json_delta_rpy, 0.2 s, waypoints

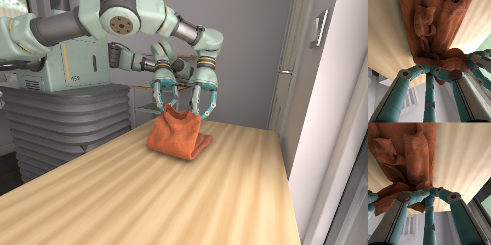R 563 16 884, 3 -36 -93, 81 -54 23, 3, tips 0 -9 147, 8 3 146, -10 5 146. L 436 24 884, 32 -50 -81, 90 44 8, 4, tips 0 9 147, 9 -3 147, -11 -6 147. Base. Camera 725 -540 1050, -34 89 -32, 93 37 5

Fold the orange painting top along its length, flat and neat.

{"right": {"position": {"x": 1.2, "y": 2.6, "z": -1.3}, "grip": 0.00, "thumb": {"thumb_x": 0.0, "thumb_y": 2.3, "thumb_z": -1.4}, "index": {"index_x": -2.6, "index_y": -0.2, "index_z": -1.0}, "middle": {"middle_x": 10.5, "middle_y": -5.7, "middle_z": -5.8}}, "left": {"position": {"x": -0.2, "y": 2.8, "z": -1.3}, "grip": 0.00, "thumb": {"thumb_x": 0.0, "thumb_y": -2.2, "thumb_z": -0.7}, "index": {"index_x": -3.8, "index_y": -0.3, "index_z": -1.3}, "middle": {"middle_x": 11.9, "middle_y": 6.2, "middle_z": -6.5}}, "base": {"forward": 0.1, "left": 0.1, "turn_left": 0.0}}
